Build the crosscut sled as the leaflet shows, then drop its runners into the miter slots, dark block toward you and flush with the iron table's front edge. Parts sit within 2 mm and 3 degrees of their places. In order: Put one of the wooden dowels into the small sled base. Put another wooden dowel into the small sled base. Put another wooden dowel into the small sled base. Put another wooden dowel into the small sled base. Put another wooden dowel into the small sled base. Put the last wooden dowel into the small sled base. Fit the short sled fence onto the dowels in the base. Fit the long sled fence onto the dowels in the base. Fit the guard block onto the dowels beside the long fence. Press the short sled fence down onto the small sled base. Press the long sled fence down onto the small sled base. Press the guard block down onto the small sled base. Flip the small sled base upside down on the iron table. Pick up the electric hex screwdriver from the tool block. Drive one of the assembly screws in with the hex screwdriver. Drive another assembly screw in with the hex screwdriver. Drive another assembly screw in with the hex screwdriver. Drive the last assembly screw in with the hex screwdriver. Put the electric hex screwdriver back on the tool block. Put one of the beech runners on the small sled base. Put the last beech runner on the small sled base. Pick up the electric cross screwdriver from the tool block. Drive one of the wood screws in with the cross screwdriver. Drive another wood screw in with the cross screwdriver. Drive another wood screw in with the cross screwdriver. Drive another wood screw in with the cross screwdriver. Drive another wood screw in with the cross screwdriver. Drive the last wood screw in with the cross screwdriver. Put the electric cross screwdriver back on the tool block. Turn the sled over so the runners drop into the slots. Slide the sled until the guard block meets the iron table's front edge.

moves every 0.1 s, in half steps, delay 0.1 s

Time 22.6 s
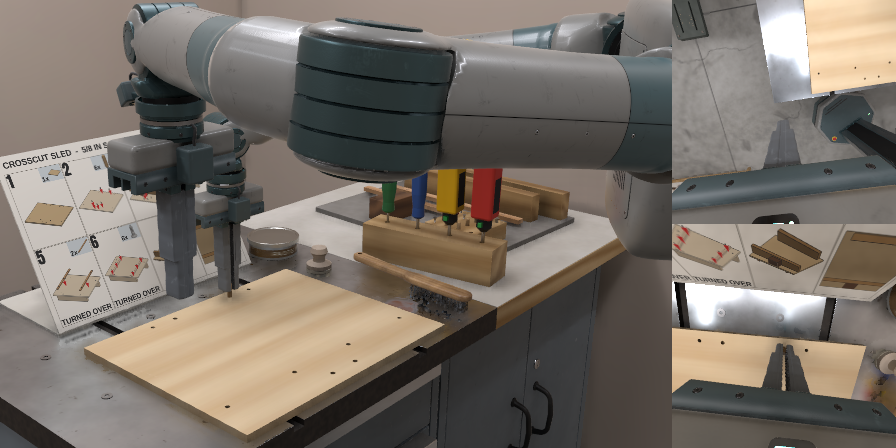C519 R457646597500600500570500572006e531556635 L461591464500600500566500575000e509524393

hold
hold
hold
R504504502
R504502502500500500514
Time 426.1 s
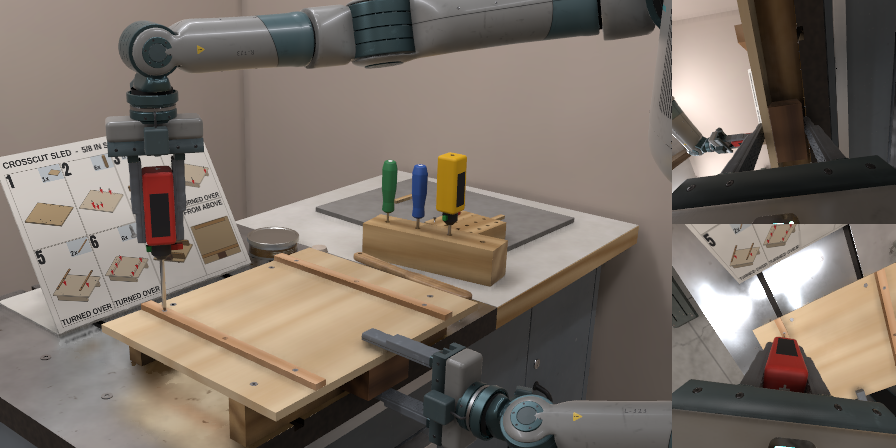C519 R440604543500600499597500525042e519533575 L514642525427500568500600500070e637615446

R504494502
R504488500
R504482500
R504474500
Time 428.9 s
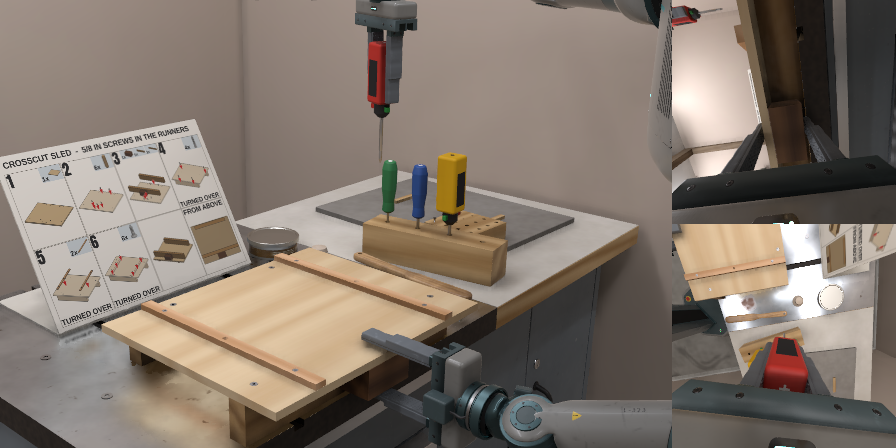C519 R527571642501600501445500584042e604518661 L514642525427500568500600500070e637615446

R587508593500458500500
R590538597500468500500
R592568598501482498500
R588588596
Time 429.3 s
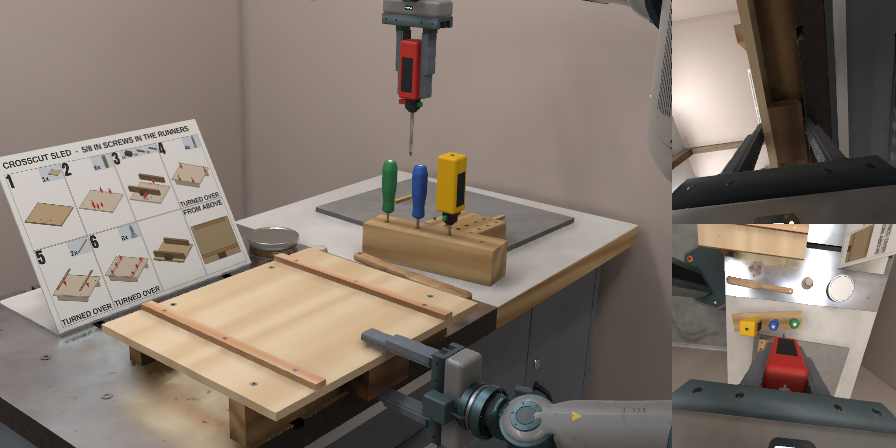C519 R542574659501600501426500568042e623516663 L514642525427500568500600500070e637615446

R585598590
R581598588
R570590574
R556582557
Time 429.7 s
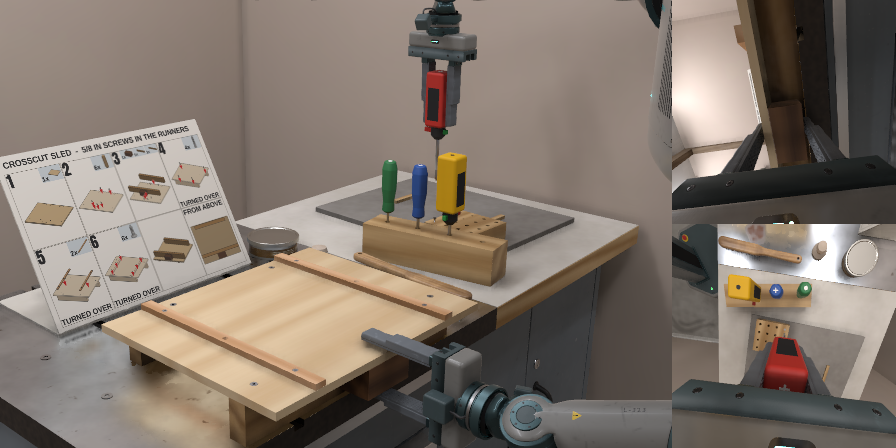C519 R556592675502600500425501566042e637514662 L514642525427500568500600500070e637615446

R533568532
R515554514
R504532500
R502512496
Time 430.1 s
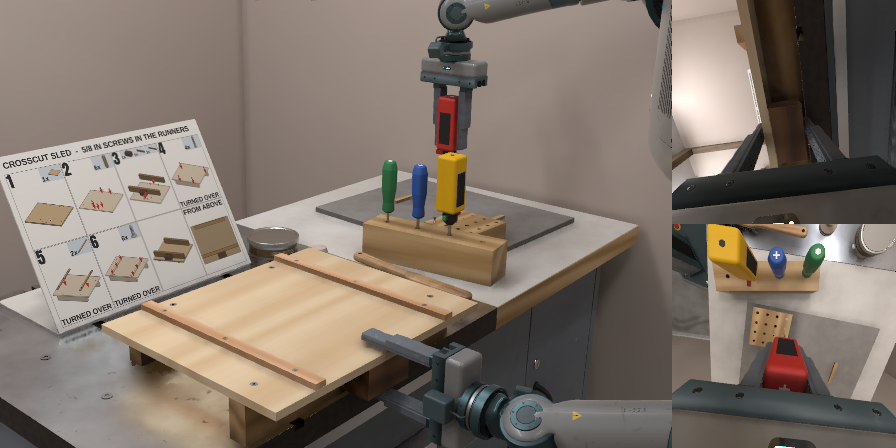C519 R562604682501600501425500566042e641514661 L514642525427500568500600500070e637615446

hold
hold
hold
hold
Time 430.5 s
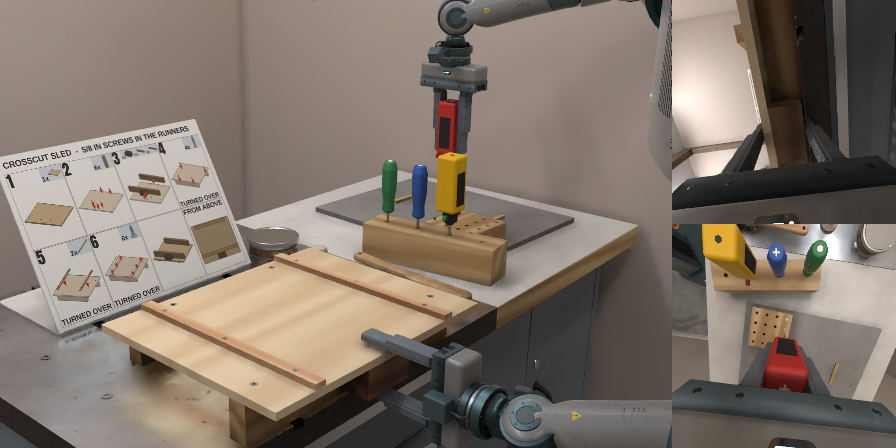C519 R562605681501600501425500566042e641514661 L514642525427500568500600500070e637615446

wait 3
R500494496
hold
hold
R500494496
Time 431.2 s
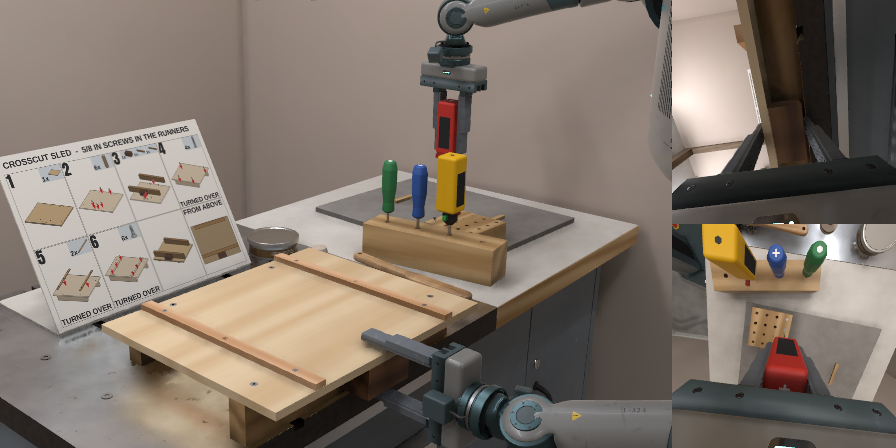C519 R562605681501600501425500566042e640514662 L514642525427500568500600500070e637615446

hold
hold
R497496492500520500500
R495496488500540500500
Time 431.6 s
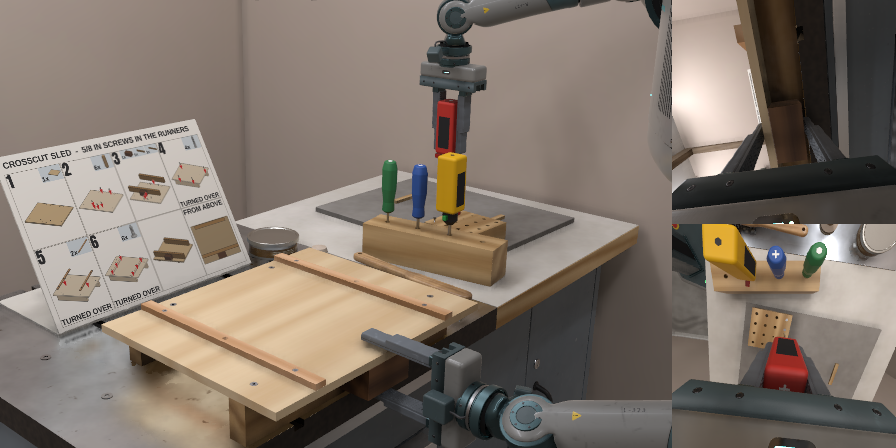C519 R561605681501600501425500567042e640514662 L514642525427500568500600500070e637615446

R495504488500538500500
R497510492
R501516494
R502516496501502503500
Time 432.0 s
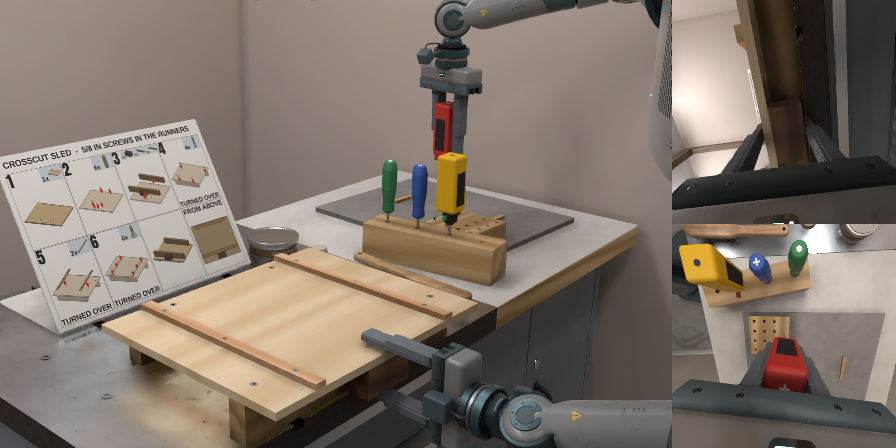C519 R560607680502600501439500579042e639515662 L514642525427500568500600500070e637615446

R502512496501508503500
R504508497500520500500
R502504496500540500500
R503500495500560500500
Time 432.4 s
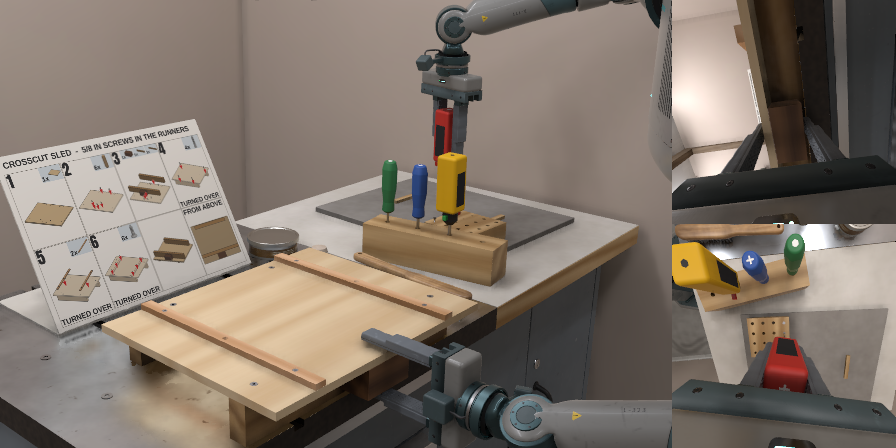C519 R561610680501600501445500583042e639515662 L514642525427500568500600500070e637615446

R503500495500574500500
R503500495500578500500
R503500495500574500500
R502500496500562500500
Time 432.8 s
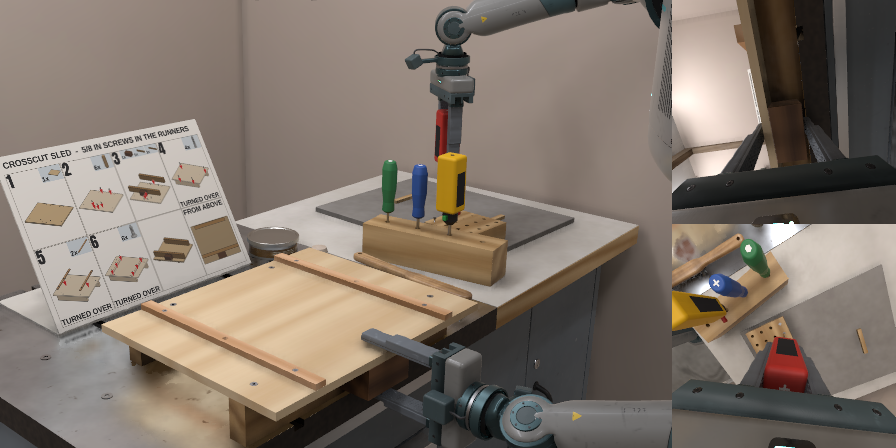C519 R561610679501600500485500599042e639515662 L514642525427500568500600500070e637615446

R502498496502540501500
R502496496500520500500
R502494496
hold
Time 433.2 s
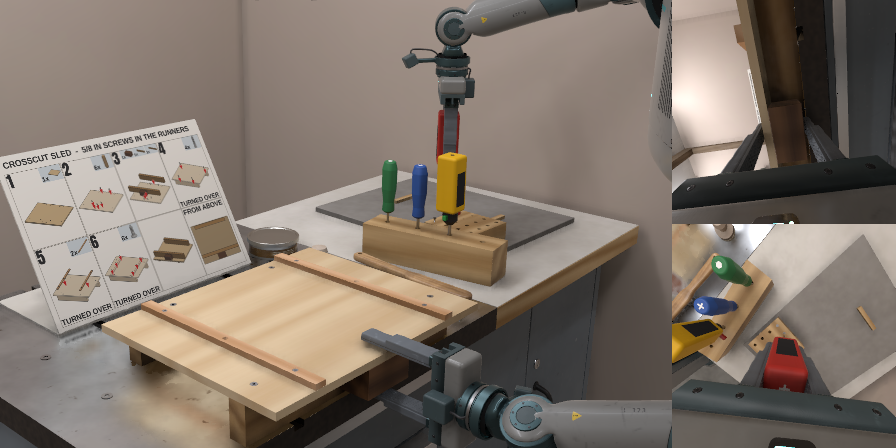C519 R561610679501600500508500600042e639515662 L514642525427500568500600500070e637615446

R501490498
hold
R502486496
R502486496
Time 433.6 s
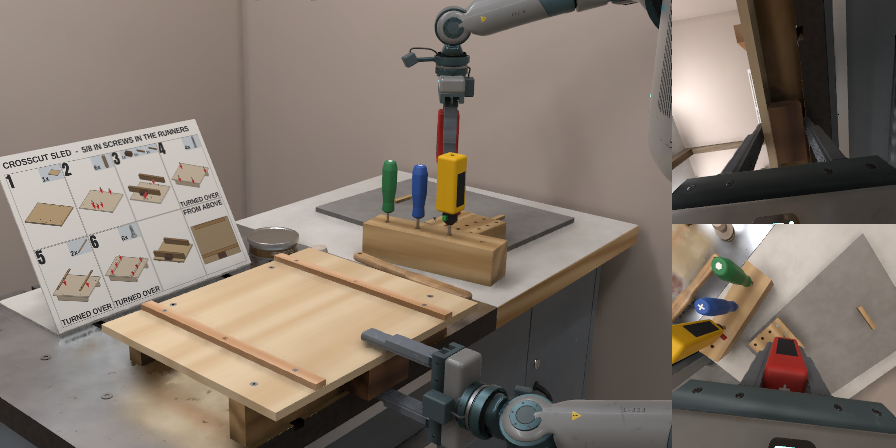C519 R561610679502600500508500600042e638515662 L514642525427500568500600500070e637615446

R502482496
R501482498
R501478498
R502474496
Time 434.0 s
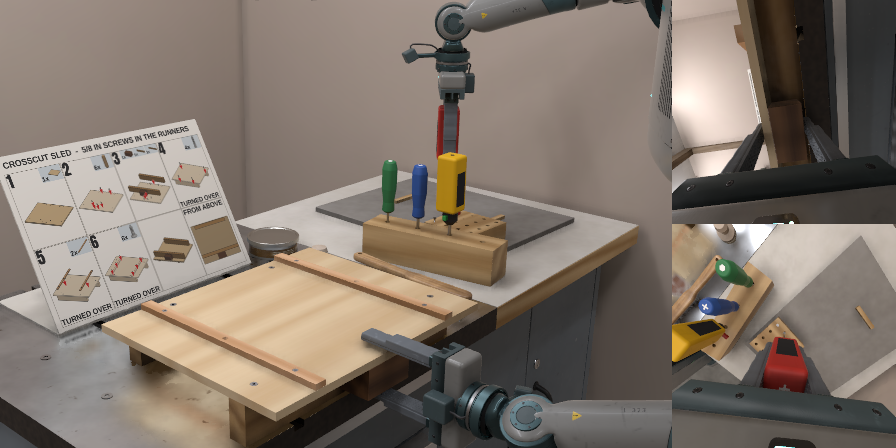C519 R561608679502600500508500600042e639515662 L514642525427500568500600500070e637615446

R502470496
R502468496
R504476497
hold
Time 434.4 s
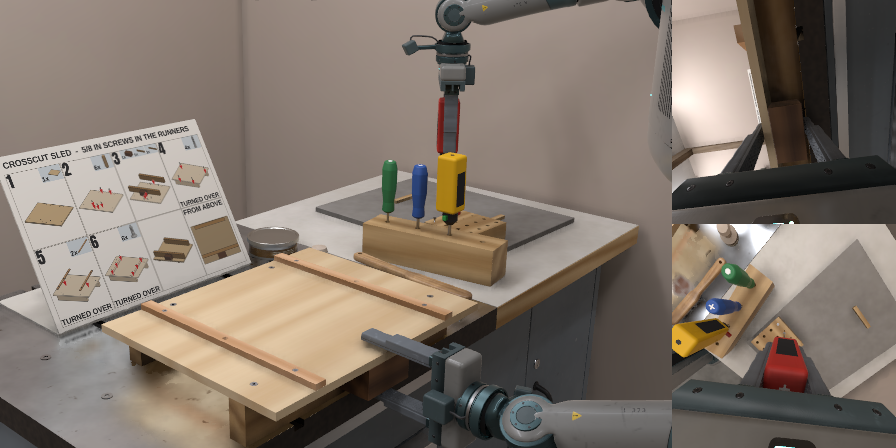C519 R561603679502600500508500600042e640514662 L514642525427500568500600500070e637615446

hold
R501494498
hold
R499486493
R490450470
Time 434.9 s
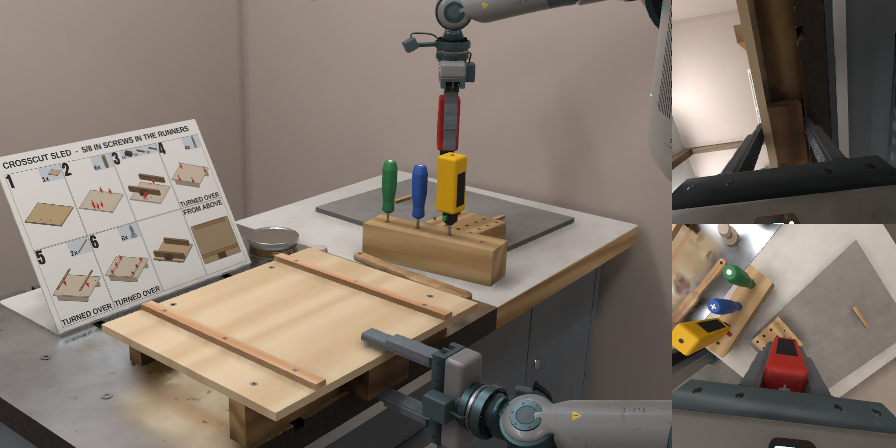C519 R561603679502600500508500600042e640514662 L514642525427500568500600500070e637615446

R477406444
R464376417502498501500
R458370401
R456374393
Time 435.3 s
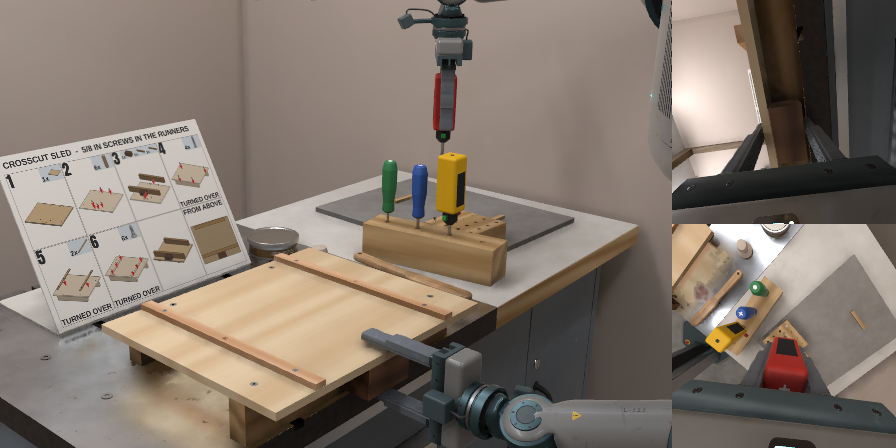C519 R556588670501600500508499600042e640513662 L514642525427500568500600500070e637615446

R455378390498498499500
R451390384
R448410377498496499500
R442454366
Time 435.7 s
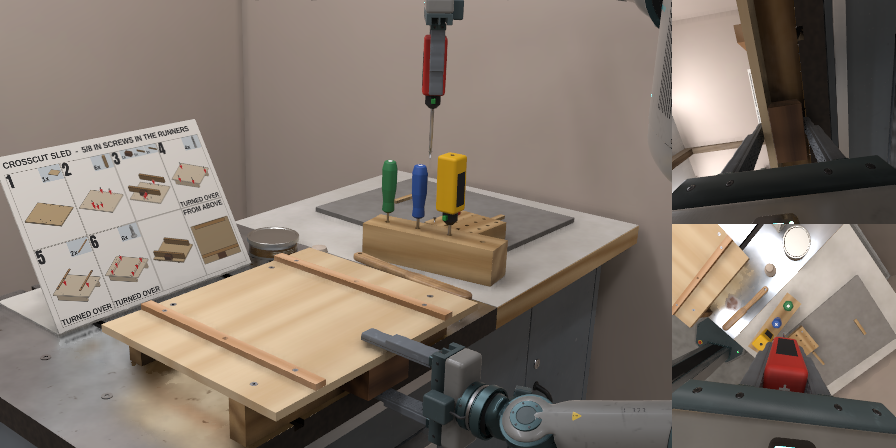C519 R548568651501600500507500600042e632514663 L514642525427500568500600500070e637615446

R438498357e391522499
R438534352498498499500
R438548352
R440552353
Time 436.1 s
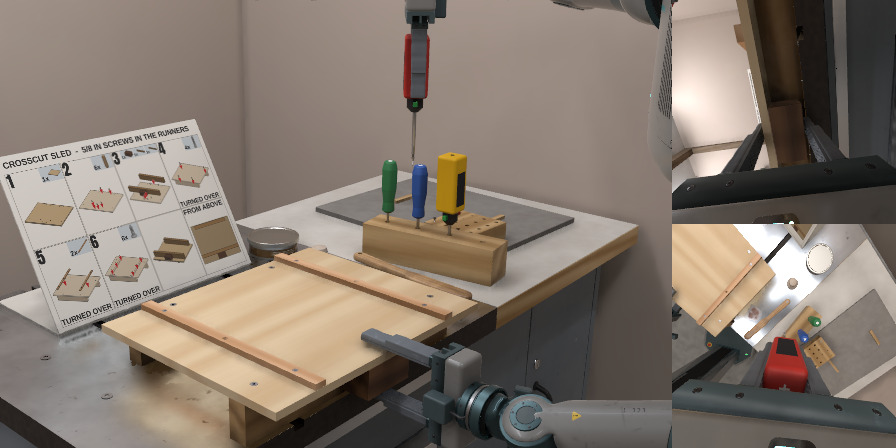C519 R537568628502600501505499600042e613518662 L514642525427500568500600500070e637615446

R440554353499498502500
R439554355499496502500
R439554355
R439552355e369544441
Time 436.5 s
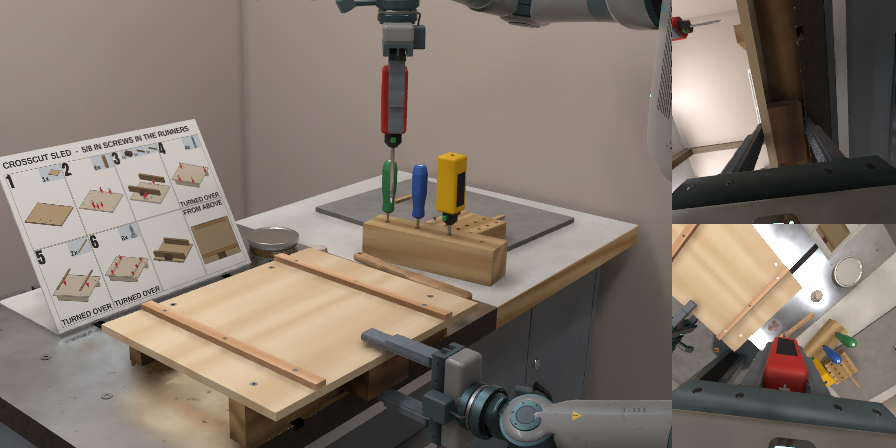C519 R526579603502600500504500600042e591526657 L514642525427500568500600500070e637615446

R440552358500498500500
R447554375
R459556399499498502500
R478554437
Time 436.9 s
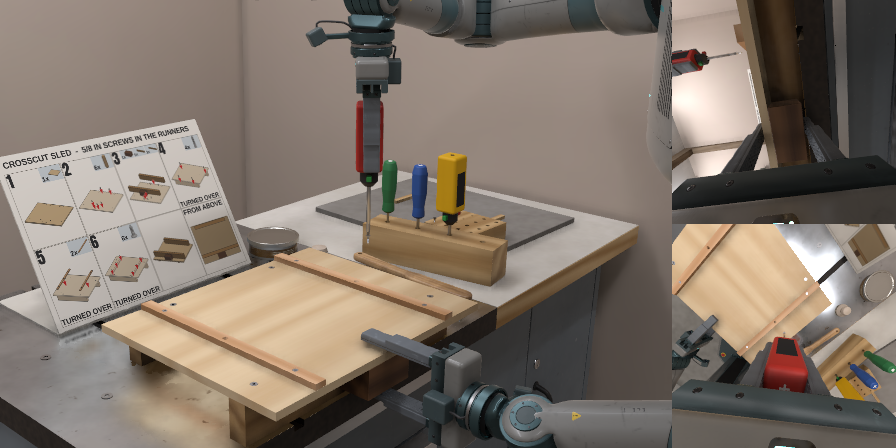C519 R516589579502600501503499600042e568534646 L514642525427500568500600500070e637615446

R492548471
R499530493
hold
R501500498
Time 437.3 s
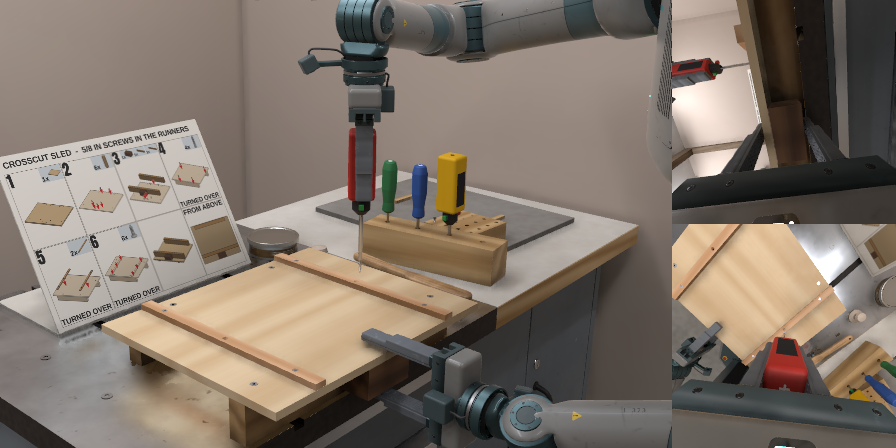C519 R514597574501600500502500600042e563540641 L514642525427500568500600500070e637615446

hold
hold
hold
hold
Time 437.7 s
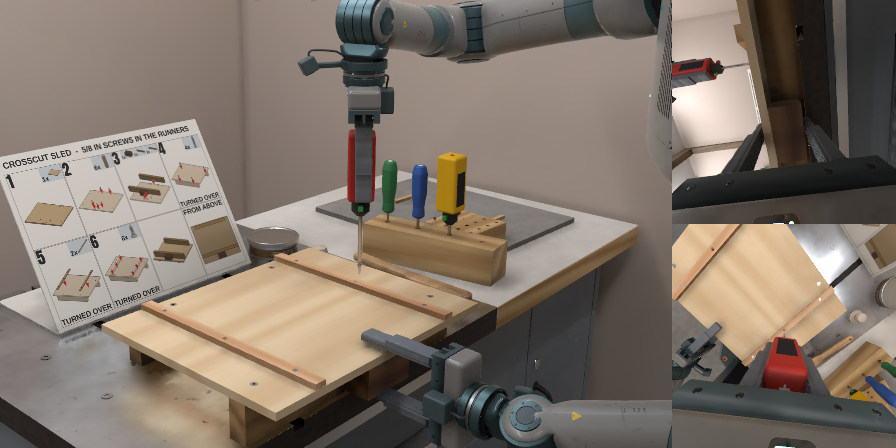C519 R514597574501600500502500600042e563541641 L514642525427500568500600500070e637615446

hold
hold
R497502496
R496508496
R496512496
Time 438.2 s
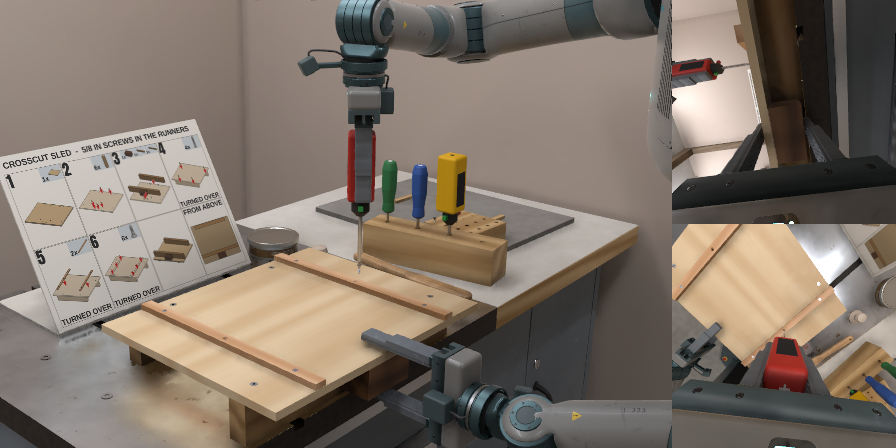C519 R513597574501600500502500600042e563541641 L514642525427500568500600500070e637615446

R499510497
R501510498
R501512498
R502514496
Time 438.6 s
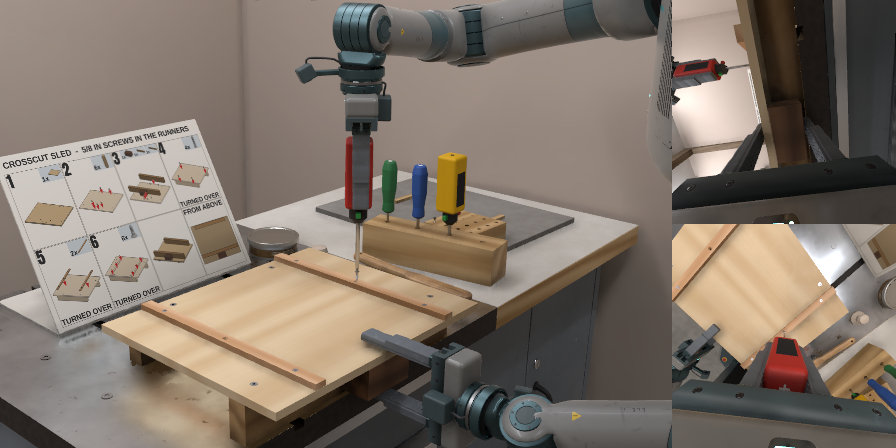C519 R513600574501600500502500600042e563542640 L514642525427500568500600500070e637615446

R502512496500504500500
R502508496500528500500
R502502496500556500500
R502500496500578500500
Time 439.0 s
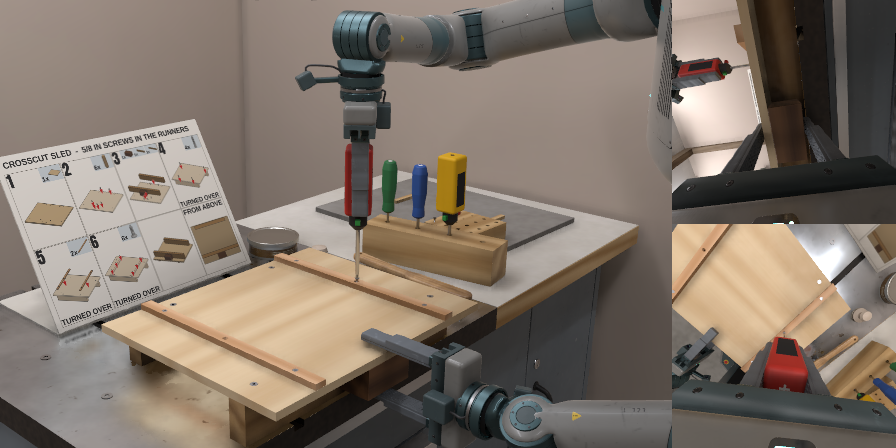C519 R513603574501600500511500599042e564544640 L514642525427500568500600500070e637615446

R501498494500586500500
R501498494500586500500
R501498494502586501500
R500498496502586501500
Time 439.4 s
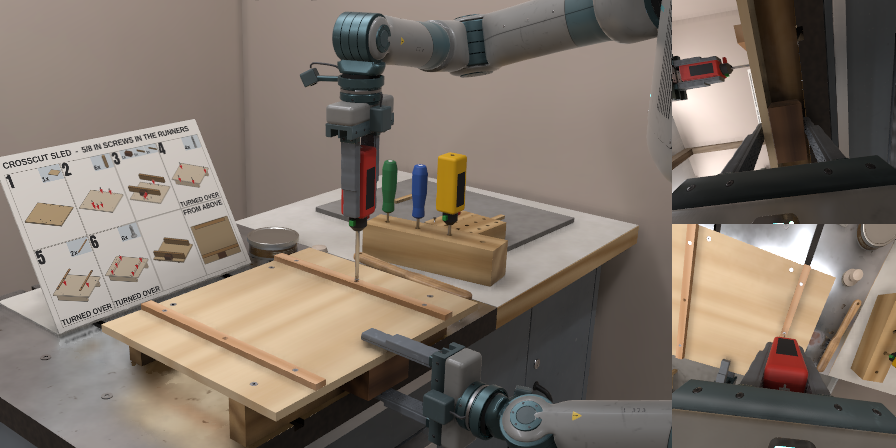C519 R513603573501600499558500582042e564546640 L514642525427500568500600500070e637615446

R500498496501586498500e501510498
R500500496501586498500
R500500496500582500500
R502500496500558500500
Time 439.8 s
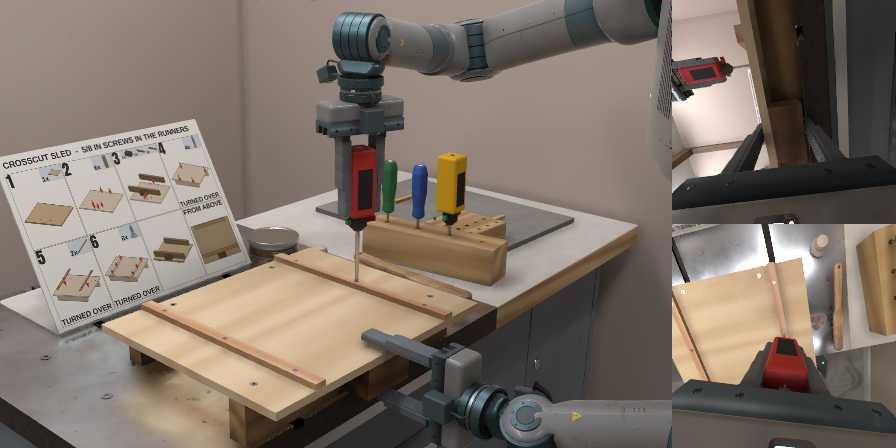C519 R512603573501600499591500542042e564548639 L514642525427500568500600500070e637615446

R501500498500530500500
hold
hold
hold
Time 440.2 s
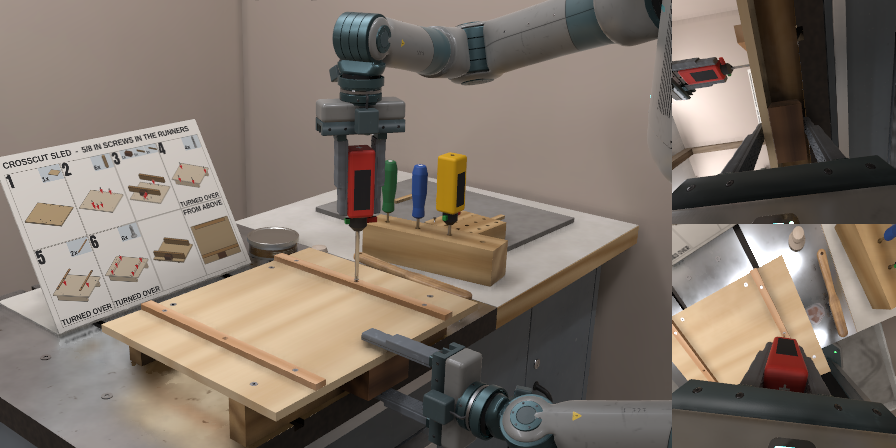C519 R512603573500600499597500524042e565550638 L514642525427500568500600500070e637615446

R504506497
R504512497
R504514497
R504518497
